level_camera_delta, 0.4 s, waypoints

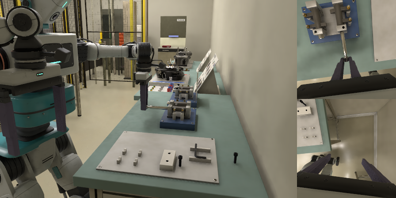R -255 254 553, 0 100 0, -43 0 -90, 128. L -19 362 1121, 0 100 0, -20 0 -98, 20. Base. Camera 1282, 0 28 96, 100 0 0

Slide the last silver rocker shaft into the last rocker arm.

R500500500 L510499498500500500480 B500500500
